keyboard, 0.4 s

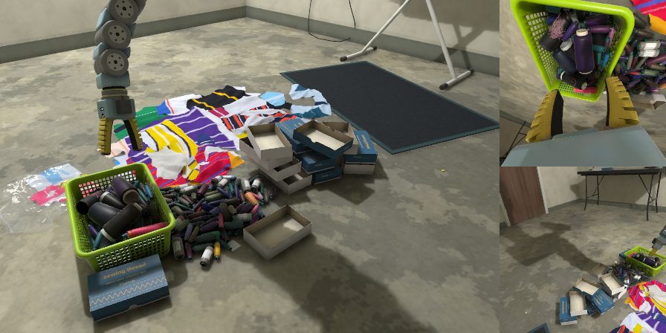R -337 495 813, 9 89 -45, 66 29 70, 72. Base. Camera 708, 0 56 83, 100 0 0

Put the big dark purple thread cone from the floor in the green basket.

> d15 r47 w23 i4 e1 j7 z20
